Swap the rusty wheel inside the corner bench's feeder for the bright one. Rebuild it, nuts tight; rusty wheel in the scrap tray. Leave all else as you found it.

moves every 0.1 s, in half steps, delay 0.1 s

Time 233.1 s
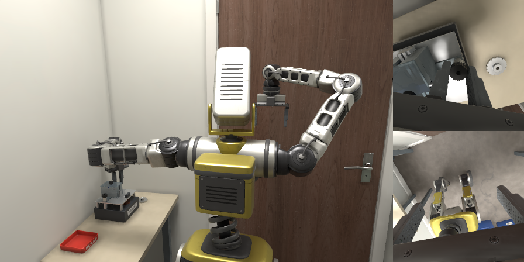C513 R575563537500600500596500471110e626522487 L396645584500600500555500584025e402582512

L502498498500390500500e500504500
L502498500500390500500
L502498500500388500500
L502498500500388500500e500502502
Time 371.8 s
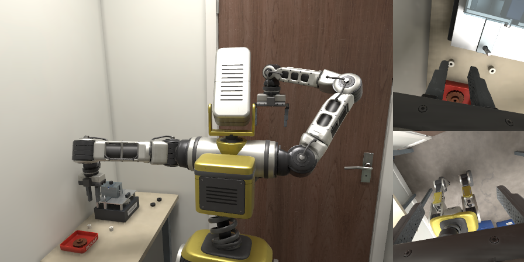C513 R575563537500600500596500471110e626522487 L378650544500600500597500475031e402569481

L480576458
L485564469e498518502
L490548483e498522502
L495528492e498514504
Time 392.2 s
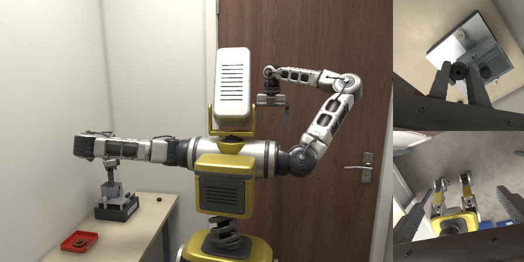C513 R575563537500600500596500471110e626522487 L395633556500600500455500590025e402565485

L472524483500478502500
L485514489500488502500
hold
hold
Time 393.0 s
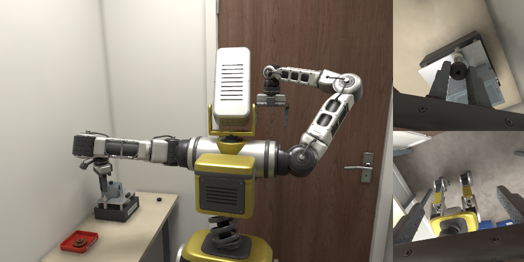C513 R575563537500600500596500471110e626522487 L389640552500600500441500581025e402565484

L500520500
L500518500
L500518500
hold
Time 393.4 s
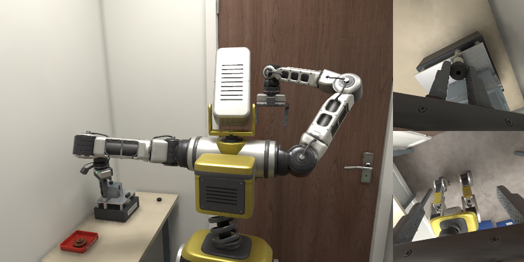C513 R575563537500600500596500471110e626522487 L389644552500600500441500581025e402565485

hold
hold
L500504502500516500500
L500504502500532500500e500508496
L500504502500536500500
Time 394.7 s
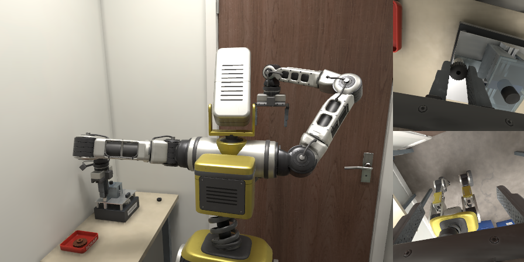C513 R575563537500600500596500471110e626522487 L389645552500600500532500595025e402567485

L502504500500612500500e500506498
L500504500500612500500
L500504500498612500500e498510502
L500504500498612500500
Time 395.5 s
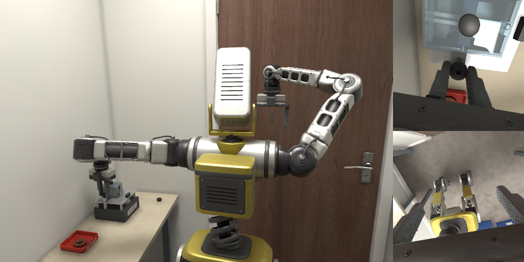C513 R575563537500600500596500471110e626522487 L389645552500600500586500449025e402569484

L500504500500612500500e500506498
L500506500500612500500
L500506500500612500500
L500506500500612500500e500506498
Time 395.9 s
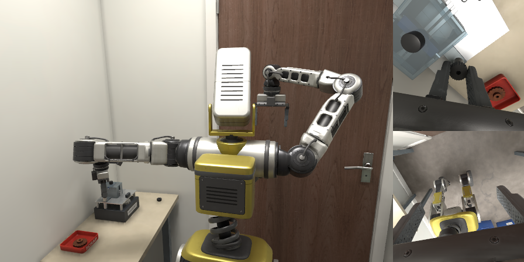C513 R575563537500600500596500471110e626522487 L389645552500600500530500405025e402570484

L500506502500612500500
L500506502500612500500
L500506502500612500500e500506498
L500506502500612500500
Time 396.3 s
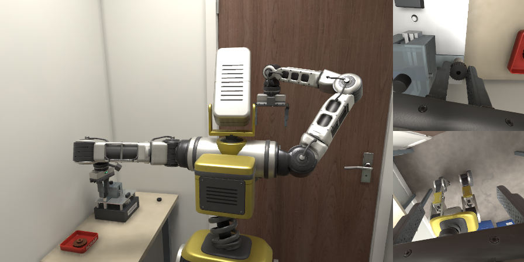C513 R575563537500600500596500471110e626522487 L389645552500600500441500419025e402571484

L500506502500604500500
L500506502500566500500
L500506502500526500500
hold
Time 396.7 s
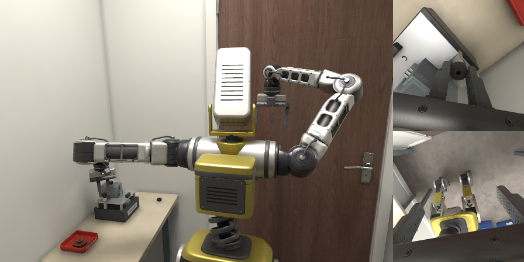C513 R575563537500600500596500471110e626522487 L389645552500600500406500466025e402570484

hold
L500506502500500500510
L500506502500500500507
hold
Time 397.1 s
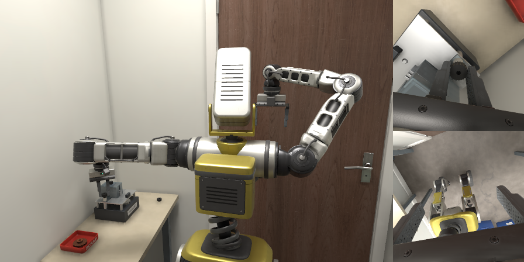C513 R575563537500600500596500471110e626522487 L389645552500600500405500467030e402570484

hold
L502498500500492500500
L500498500500454500500e500504498
L500500500500412500500
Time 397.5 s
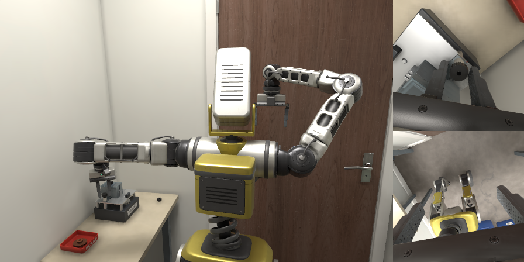C513 R575563537500600500596500471110e626522487 L389646552500600500406500465032e402570484

L500500500500394500500e500500500
L500498500500390500500
L500498500500390500500e500500500
L500500498500390500500
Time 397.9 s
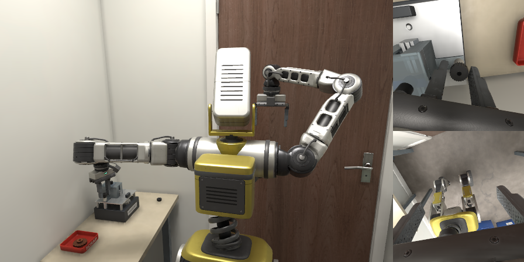C513 R575563537500600500596500471110e626522487 L389645552500600500454500411032e402570484

L500500500500388500500
L500500500500388502500e500498500
L500500500500390502500
L500500500502390500500e500500500
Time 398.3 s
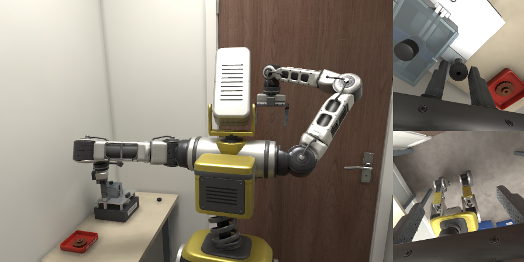C513 R575563537500600500596500471110e626522487 L389645552500600500535500406032e402570484

L500500500502390500500
L500500500500390500500e500498500
L500500500500390500500
L500500500500390500500e500498502
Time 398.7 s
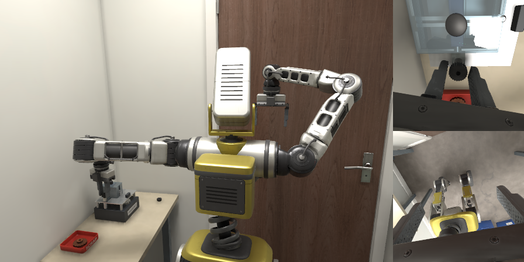C513 R575563537500600500596500471110e626522487 L389645552500600500596500473032e402569484

L500500500500390500500
L500498500500388500500e500498500
L500498500500388500500
L500500500500390500500
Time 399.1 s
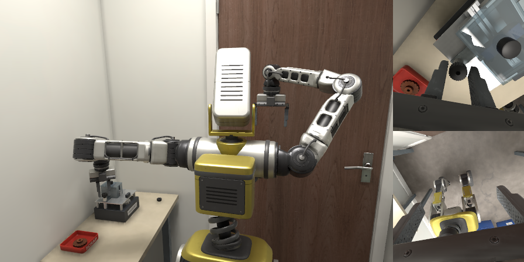C513 R575563537500600500596500471110e626522487 L389645552500600500584500554032e402568485

L500500502500390500500e500498502
L500500500500390500500
L500500500500390500500e500498500
L500500500500390500500
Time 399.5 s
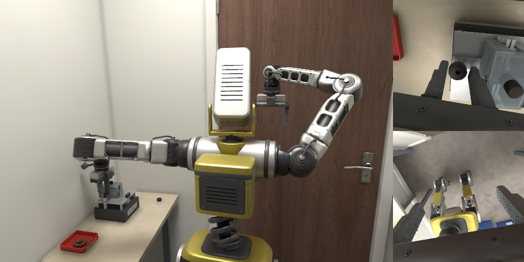C513 R575563537500600500596500471110e626522487 L389645552500600500527500596032e402567485

L500500500500388500500e500496502
L500500500500388500500
L500498500500390500500e500498502
L500498500500390500500
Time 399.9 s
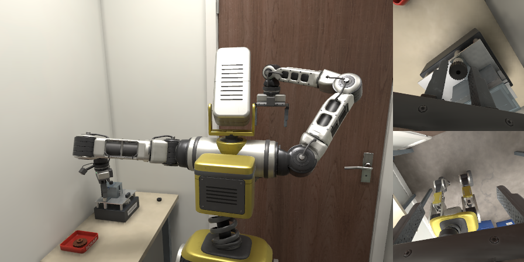C513 R575563537500600500596500471110e626522487 L389645552500600500447500584032e402566485

L500500500500390500500
L500500500500396500500e500496502
L500500500500436500500
L500500500500478500500
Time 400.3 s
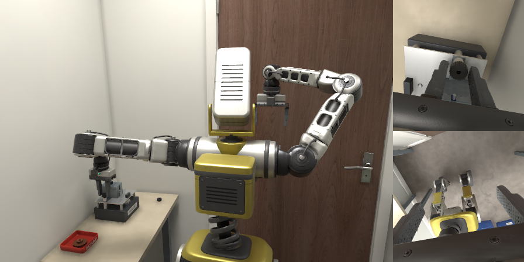C513 R575563537500600500596500471110e626522487 L389645552500600500402500519032e402565486

hold
L500500500500500500468
hold
hold
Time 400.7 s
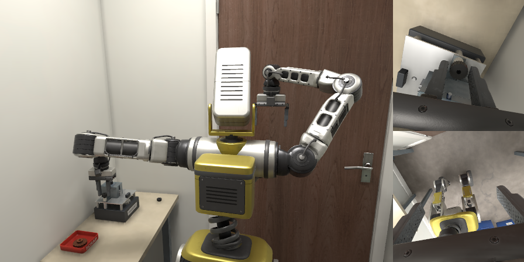C513 R575563537500600500596500471110e626522487 L389645552500600500400500509027e402565486

hold
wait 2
L500500500500546500500
L500500500500594500500e500506496
L500500500500610500500
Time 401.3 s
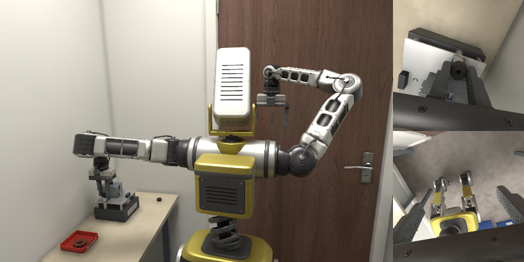C513 R575563537500600500596500471110e626522487 L389645552500600500405500533025e402566485

L500500500500610500500
L500502500500610500500e500504498
L500502500500610500500
L500502500500610500500e500508496
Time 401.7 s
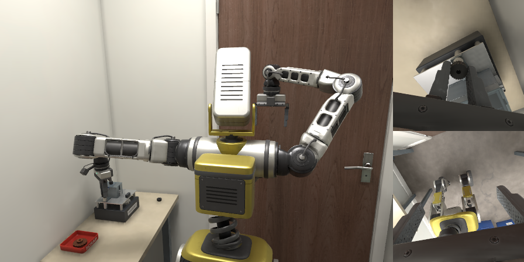C513 R575563537500600500596500471110e626522487 L389645552500600500451500587025e402566485

L500502500500612500500
L500502500500612500500e500508496
L500502502500610500500
L500502502500610500500
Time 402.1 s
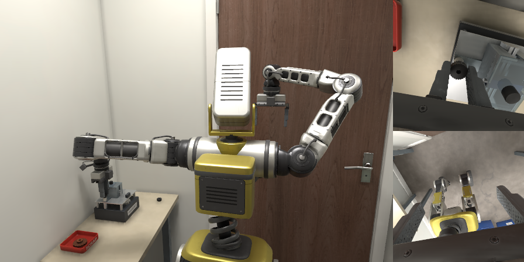C513 R575563537500600500596500471110e626522487 L389645552500600500542500591025e402568485

L500502502500612500500e500504498
L500502502500612500500
L500502502500610500500e500508496
L500502504500610500500
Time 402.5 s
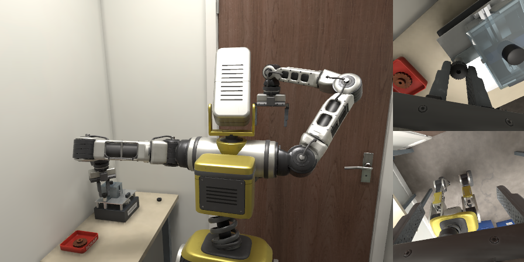C513 R575563537500600500596500471110e626522487 L389645552500600500595500530025e402569484

L500502502500612500500
L500502502500612500500e500506498
L500502502500610500500
L502502502500610500500
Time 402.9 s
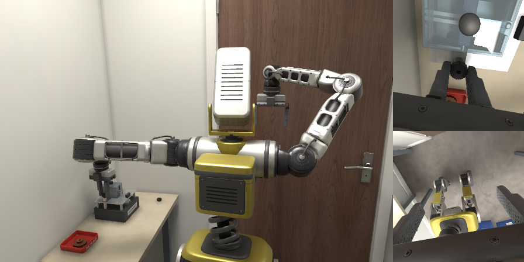C513 R575563537500600500596500471110e626522487 L388645552500600499591500458025e402569484

L502502502500612500500e500506498
L502502502500612500500
L502502502500610500500
L502502502500610500500e500504498
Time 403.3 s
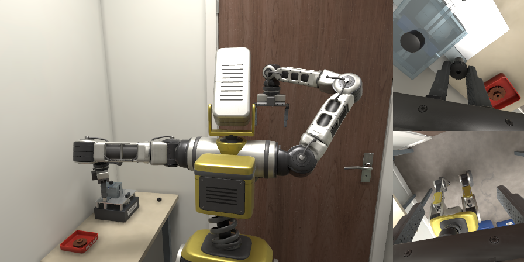C513 R575563537500600500596500471110e626522487 L388645552500600500530500405025e402570484

L502502502500612500500
L502502502500612498500e500506498
L502502500500610498500
L502502500500610500500
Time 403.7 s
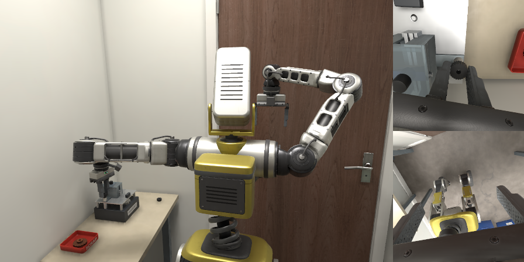C513 R575563537500600500596500471110e626522487 L388645552500600500440500420025e402571484

L502502500500604500500e500502500
L502502500500564500500
L502502500500522500500
hold
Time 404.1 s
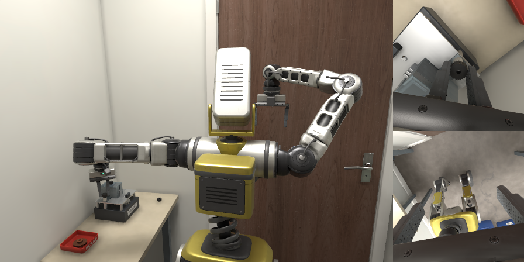C513 R575563537500600500596500471110e626522487 L389645552500600500406500467025e402571484

hold
L502502500500500500510
L502502500500500500508
hold
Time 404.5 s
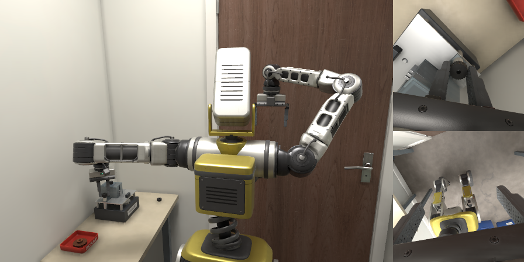C513 R575563537500600500596500471110e626522487 L389645552500600500405500468035e402571484

hold
L498500500500492500500
L498500500500452500500e500506498
L500500500500412500500
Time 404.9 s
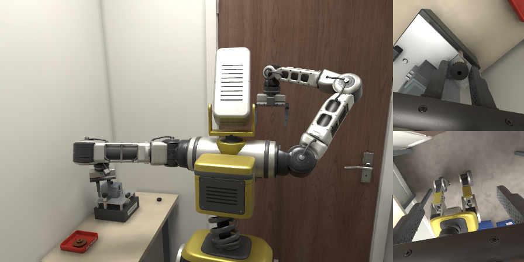C513 R575563537500600500596500471110e626522487 L389645552500600500408500461033e402571484

L500500500500394500500
L500500500500390500500e500494502
L500500500500388500500
L500500500500388500500e500500500
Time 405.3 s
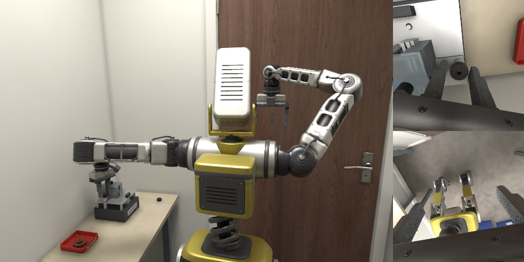C513 R575563537500600500596500471110e626522487 L389645552500600500454500411033e402570484

L500500500500390500500
L500500500502390500500
L500500500502390500500e500500500
L500500500500390500500
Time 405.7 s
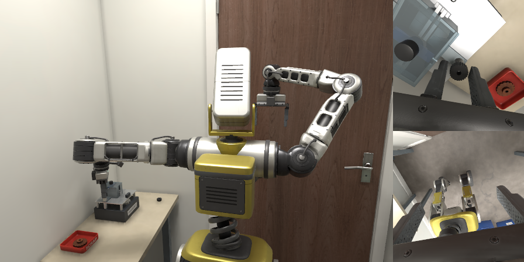C513 R575563537500600500596500471110e626522487 L389645552500600500535500406033e402569484

L500500500500390500500
L500500500500390500500e500498500
L500500500500388500500
L500500500500388500500e500500500
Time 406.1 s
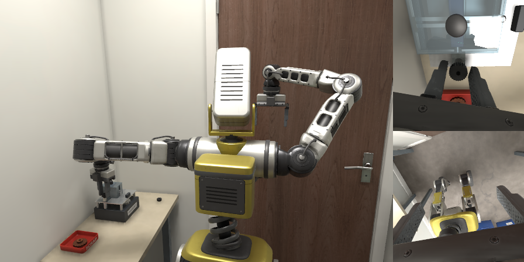C513 R575563537500600500596500471110e626522487 L389645552500600500596500473033e402569485

L500500500500390500500
L500500500500390500500
L500500500500390500500e500496502
L500500500500390500500
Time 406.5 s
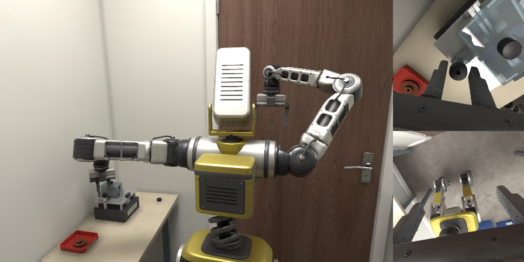C513 R575563537500600500596500471110e626522487 L389645552500600500585500553033e402568485

L500500500500390502500e500500500
L500500500500388502500
L500500500500388500500
L500500500500390500500e500496502
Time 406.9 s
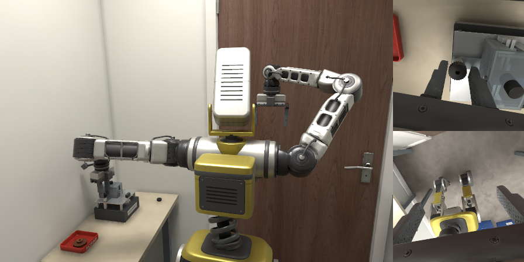C513 R575563537500600500596500471110e626522487 L389645552500600500527500596033e402568485

L500500500500390500500
L500500500502390500500e500498500
L500500500500390500500
L500500500500390500500e500496502
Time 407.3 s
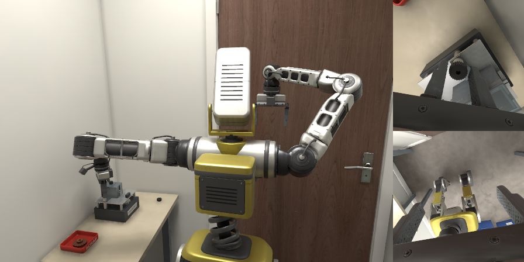C513 R575563537500600500596500471110e626522487 L389645552500600500438500579033e402566485

L500500500500388500500
L500500500500396500500
L500500500500436500500e500500500
L500500500500478500500
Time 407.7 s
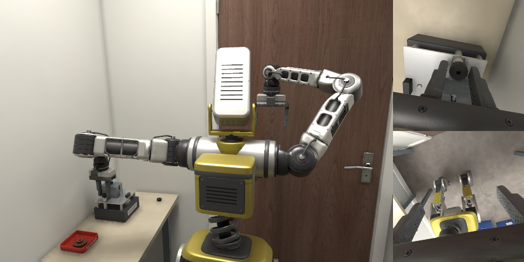C513 R575563537500600500596500471110e626522487 L389645552500600500401500513033e402565486

hold
L500500500500500500467
hold
hold
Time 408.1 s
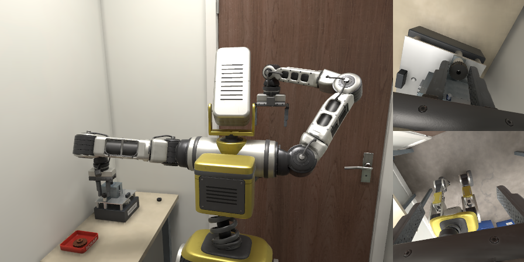C513 R575563537500600500596500471110e626522487 L389645552500600500400500509024e402565486

hold
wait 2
L500500500500548500500
L500500500500594500500
L500500500500608500500e500508496
